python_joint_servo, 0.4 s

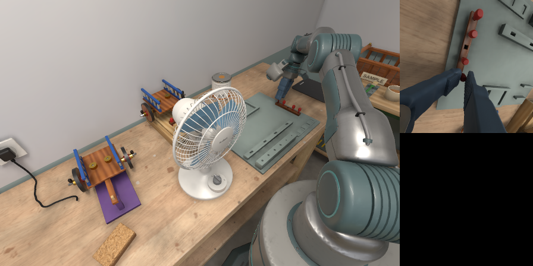R joints 61 72 42 11 82 -56, 405 -588 63, 4 31 -95, 14 94 32, 12. Torso joints 273. Base. Camera 131 303 658, 49 -52 -70, -75 -66 -4
arm.servo_j([1.070, 1.251, 0.725, 0.188, 1.431, -0.973])
arm.gripper.move(0.012)
torso.move(0.273)
base.move(0.000, 0.000, 0.000)

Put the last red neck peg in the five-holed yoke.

arm.servo_j([1.069, 1.266, 0.717, 0.189, 1.424, -0.973])
arm.gripper.move(0.011)
